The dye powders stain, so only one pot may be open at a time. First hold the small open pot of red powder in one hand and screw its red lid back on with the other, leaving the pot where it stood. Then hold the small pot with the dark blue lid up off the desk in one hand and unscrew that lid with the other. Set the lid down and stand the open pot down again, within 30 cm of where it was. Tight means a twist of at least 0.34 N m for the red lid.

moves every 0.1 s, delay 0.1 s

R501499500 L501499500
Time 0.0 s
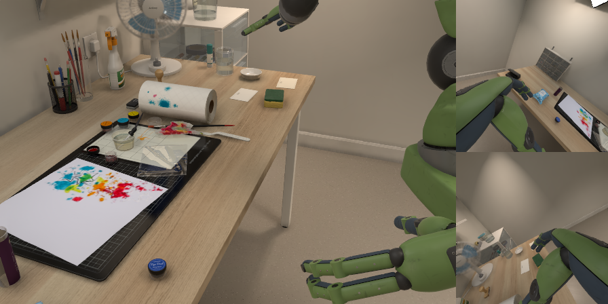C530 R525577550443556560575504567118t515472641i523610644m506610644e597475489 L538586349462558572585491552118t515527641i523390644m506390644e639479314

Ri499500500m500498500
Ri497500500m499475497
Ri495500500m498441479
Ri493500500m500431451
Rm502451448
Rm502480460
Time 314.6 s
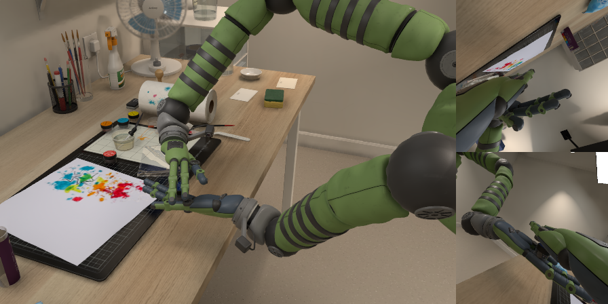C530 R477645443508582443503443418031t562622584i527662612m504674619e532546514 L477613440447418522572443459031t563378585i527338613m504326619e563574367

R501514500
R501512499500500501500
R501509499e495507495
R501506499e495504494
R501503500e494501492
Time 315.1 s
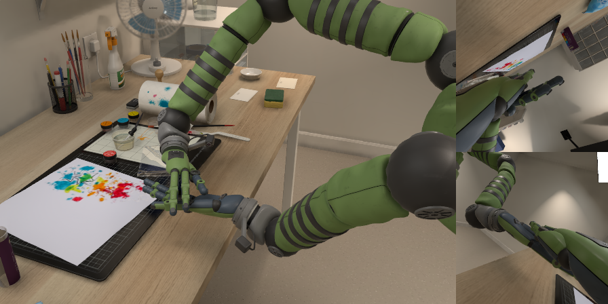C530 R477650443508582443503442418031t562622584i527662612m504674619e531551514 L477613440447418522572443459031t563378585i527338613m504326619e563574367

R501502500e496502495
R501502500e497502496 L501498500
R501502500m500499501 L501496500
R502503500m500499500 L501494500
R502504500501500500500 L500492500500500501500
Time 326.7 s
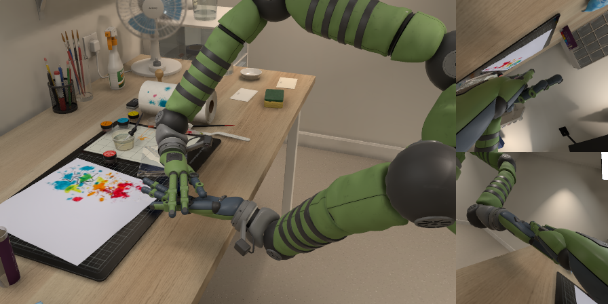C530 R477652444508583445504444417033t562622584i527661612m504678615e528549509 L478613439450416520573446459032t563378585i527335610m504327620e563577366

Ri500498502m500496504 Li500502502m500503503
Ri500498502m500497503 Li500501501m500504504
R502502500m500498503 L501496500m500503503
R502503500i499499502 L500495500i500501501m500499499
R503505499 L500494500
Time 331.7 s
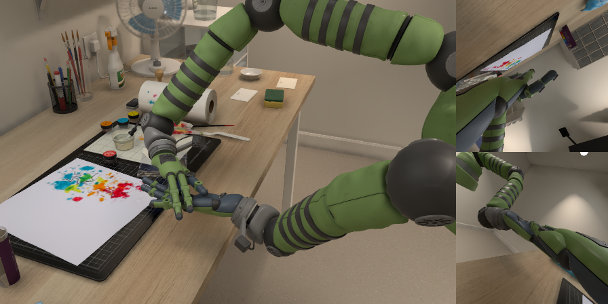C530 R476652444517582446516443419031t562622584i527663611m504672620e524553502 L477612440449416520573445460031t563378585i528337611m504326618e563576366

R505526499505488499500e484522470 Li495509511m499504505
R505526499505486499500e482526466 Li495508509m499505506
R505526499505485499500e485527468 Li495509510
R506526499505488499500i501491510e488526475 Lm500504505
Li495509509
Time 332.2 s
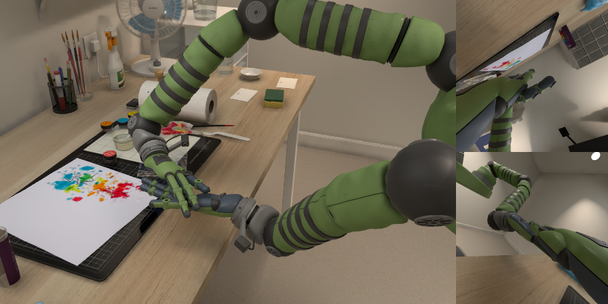C530 R476652444523583448528444422031t562622584i527663612m504674619e519555493 L477612440449416520574446460032t563378585i528337612m504325617e563576366

R507526500
Li495507507
Ri501490511 Li495506506m499506507
hold
R508525499m501495507 L495473499m499507508
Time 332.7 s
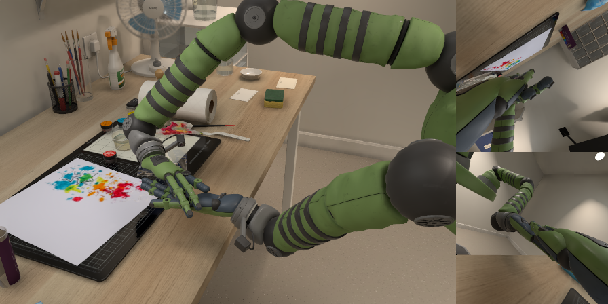C530 R476652444526583450532444424031t562622584i527663612m504673619e518557491 L477612440449416520574446460031t563378585i527340614m504324617e563576366

R507523499 L495476499m499507508
R507520499503499499500 L496479499502501501500m499507508
R507518500 L497481499m500507508
R507516500502500499500m501490511 L498484499501501500500i497506507
R506513500502500500500i501493507m501492508 L498487499500501500500
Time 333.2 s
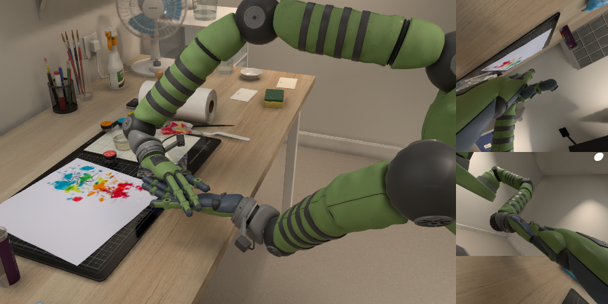C530 R476651443527582450532443424031t562622584i527660615m504675618e518557491 L477612440449416520573445460029t563378585i525339614m504327620e563576366

R505511500501501500500i501494506m501490510 L498490498i498505506m500505505e500490501
R504509500i501495505m501495505 L499493498500501499500i498504505m500504504e500491500
R504506500500500499500i501497504m501498502 L500496499500501498500i499502503m500503503
R503504500500500499500 L501499499499501498500i499502503m500501501
R503502500i500498503m500499501 L502501499m501500500
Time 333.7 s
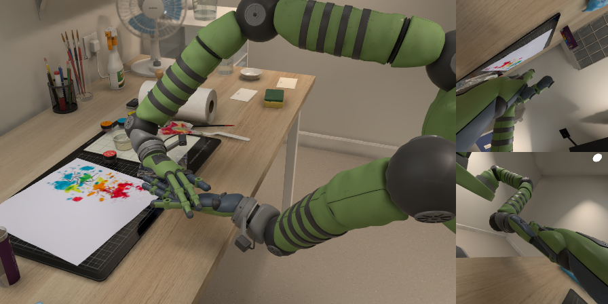C530 R476651443526582449531443424028t562622584i528659616m505669624e519555491 L477612440448417521572444459028t563378585i526339614m504330623e563575367

R502501500i499496504m499501499 L502502499i499503503m500499499
R502499500501501499500i499498502 L502501499499500498500
R502496500501503499500m499502498 Li500502503m500498498
R503492500500507499500i500500499m499502497 Li500502502m500498498
R504489500500512500500i499498502m499503497 Lm500498497
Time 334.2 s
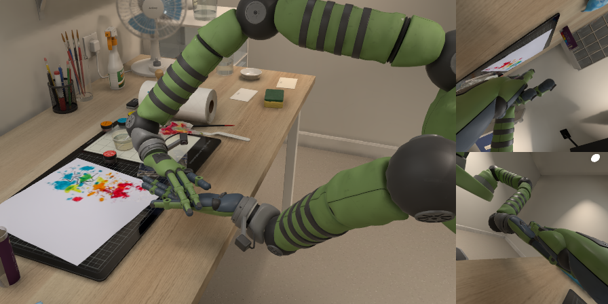C530 R476650443525582448529443423028t562622584i527659617m505671622e519554492 L477612440448418521572444460028t563378585i526341616m504329621e563575366

R505486500500516500500i499499501 Li501499498m500498498
R505483500500519500500i500504496 Li501496495
R505483500500519500500i500505495 Li501496495
R504485501500517500500i500504495e515476517 Li501497497
R504489500500512500500e512484514
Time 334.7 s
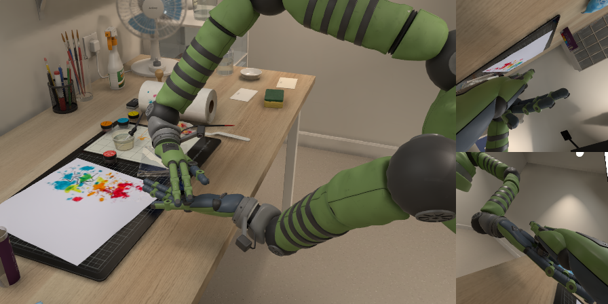C530 R477645443513582444510443419031t562622584i527662613m504674619e524543498 L477612440447418522572443460030t563378585i527339613m504326619e563574366

R503493500500507500500
hold
hold
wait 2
R501502500
R501505499
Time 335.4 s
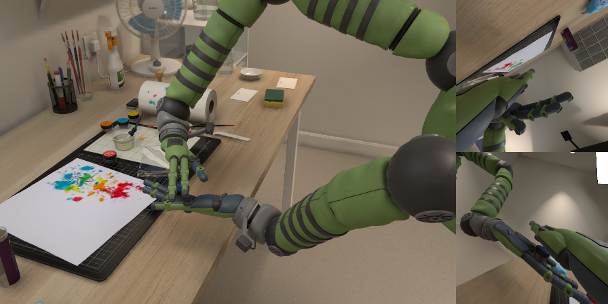C530 R478643443508582443503443418031t562622584i527662612m504674619e527538502 L477613440447418522571443460031t563378585i527338612m504326619e563574366

R501510499
R501514499
R501515500
R501515500
R501511500
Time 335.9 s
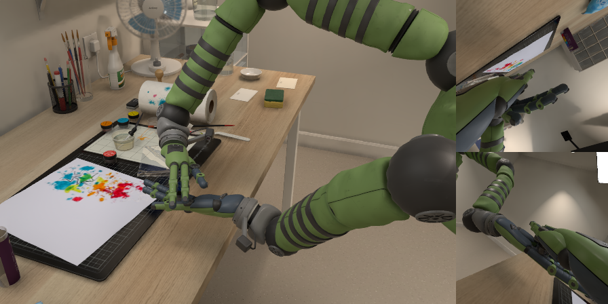C530 R477647443508582443503443418031t562622584i527662612m504674619e526542501 L477613440447418522571442460031t563378585i527338612m504326619e563574366

R501508500
R501505500
R501504500
R501503499 L501498499501500501500
R501503499 L501497499
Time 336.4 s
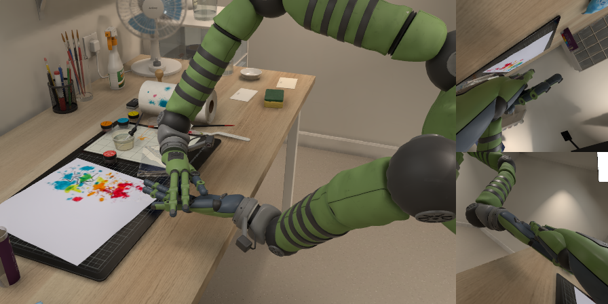C530 R477651443508582443503443418031t562622584i527662612m504674619e525545501 L477613440447418522571442460031t563378585i527338612m504326619e563574366

R502503499m500501499 L501495499501501501500
R502504500501499500500m500501499 L500493499501501501500
R503506500m500501499 L500491499
R503508500502500500500m501498501 L499489500501500502500i500501500
R504510500502500500500 L499487500
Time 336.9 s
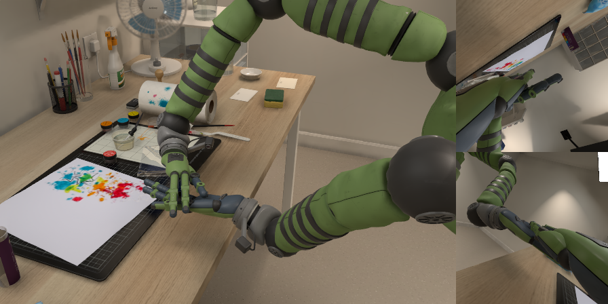C530 R477652443508582443503443418033t562622584i527663611m504676616e524546501 L477613440447418522571443459032t563378585i527337611m504325618e563575366

R505512500503500500500i501499502 L498485500502499503500i499502502
R505513499m500498502 L498484500i499502502m500503503
R505514499m500499501 L497483500
R505515499503500500500i500495506 L497481500i500502503m500505505
R506516499i500494507 L497479500503500503500i500500501
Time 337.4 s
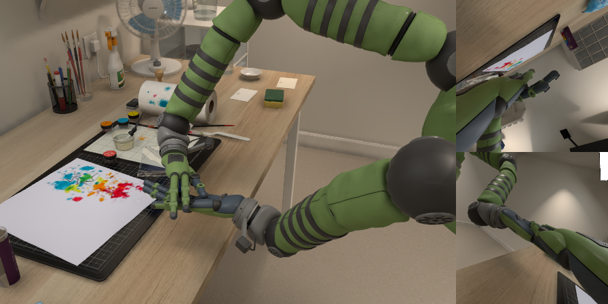C530 R477653444508582444503444418034t562622584i528667606m504674617e524546501 L478612440448417521572444459032t563378585i527338611m505324616e563575366

R506517499i500494508m500500501 L496478500
R506518499503500500500i500495507m500500501 Li499503504m499502503
R506519499i500494508 L496477501
R507520499504500500500i500492511m500496505 L496475501i499505506
R507520499i500491511 L495474501m499504505
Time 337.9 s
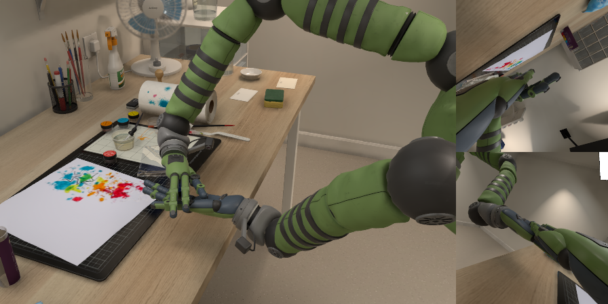C530 R477653444509582444503443418036t562622584i528668605m504678613e524546501 L478612440448417521572444459033t563378585i527335609m505324615e563575366

R507521499505500500500i500490512m500495507 L495472500503500504500i499505507
R507522499i499486516m500495506 Li500505507m499505506
R507523499m500494507 L494471500i499507508m499505507
Ri499490512m500492509 L494470501504499504500i499506508m499505507
Ri499490512m499494508 Li499507508m499506507
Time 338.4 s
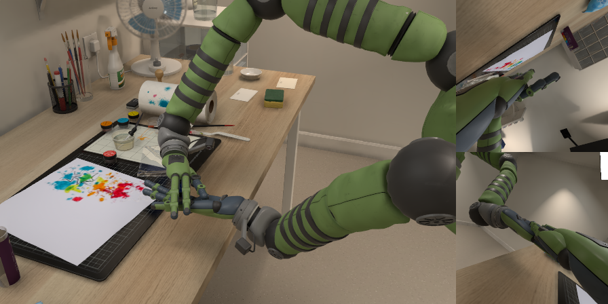C530 R478653444508583444503444417034t562622584i527664610m505677614e524546501 L478613439448417522572444458034t563378585i528333607m504325616e563575365

Rm499494508 Li499508509m499507509
Ri499488514m499494508 Lm499508509
Rm500492509
Rm500492509 Li500507507m499507508
Ri499487514 Lm499506507
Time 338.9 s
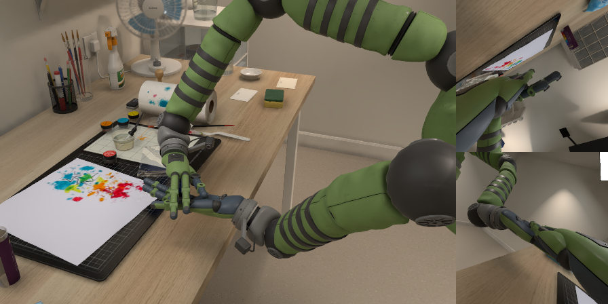C530 R478652443508582444503444417033t562622584i527665610m504674618e524545501 L478612440449417521572445458031t563378585i527338612m504326619e563576366

R507527500i499486514
R507528500 L494470499
R508529500506500499500i500489511m500496505 L494469499i500504505
R508529500 L493468499503499504500
R501499500500500500500i500492508m501495505 L501499499500500500500
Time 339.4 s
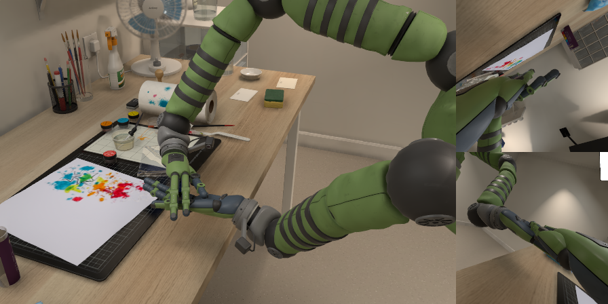C530 R478652443508583444503444417029t562622584i527659615m504673620e524545501 L478612440449417521572445458030t563378585i527340614m504325618e563576366

Ri500491509m501495506 Li499506507m499507508
R501500499i500492508m500495506 L501499499i499505506
Ri500497504 Lm500505505
Rm499497503 Li500501502m500501501
Ri499498503m499500500 Li500501501
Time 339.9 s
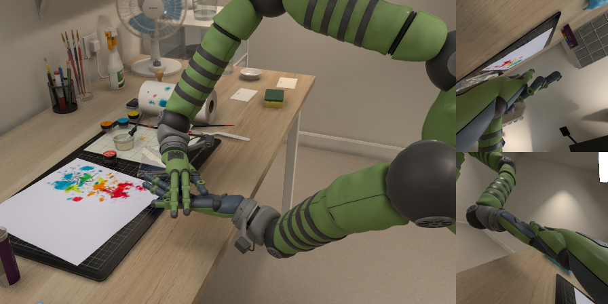C530 R477651443508582443504443418026t562622584i527655620m505671622e525545501 L478612440449416521573446458027t563378585i527341616m503331625e563576366

Ri499500500 Lm500498498
Ri499500500m499498502 Li500502502m501498498
Ri499500499m500498502 Li500500501m501501500
Ri499498502m500498501 Li500499500m501500500
Ri499499501 Lm500499499
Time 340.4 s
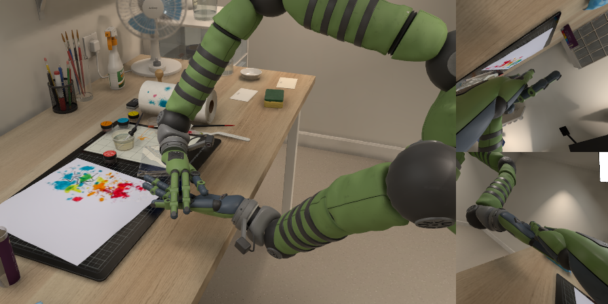C530 R477651443508582443504443418028t562622584i527659616m504670623e525544501 L478612440449416521573446458029t563378585i527339614m504329622e563576366

Ri499501499m499501499 Li499501501m500498497
Ri499501499m499501499 Li499502502m500498497
Ri499501499 Li499502503
Ri499501499m499500500 Li499503503m500498498
Li499501501
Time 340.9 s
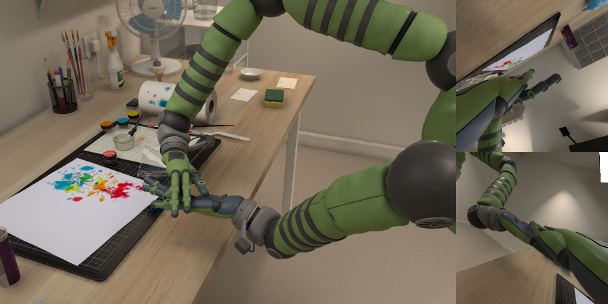C530 R478651443507582443504443418030t562622584i527661614m505673619e525545501 L478612440449416521573446458030t563378585i527337613m504327620e563576366

Ri499500500 Lm500500501
Li499501500m500500501
Li500501500
Ri500499501 Li500502500
Li500501501
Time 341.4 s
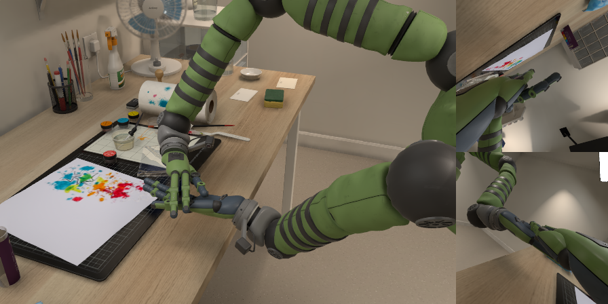C530 R477652443508582444504443418031t562622584i526662612m504674619e524545501 L478612440449417521572445458031t563378585i527339613m504325618e563576365

Li500501501
Li500499499m500501501
Li500500501
hold
Ri501499501 Li500501501m500501500
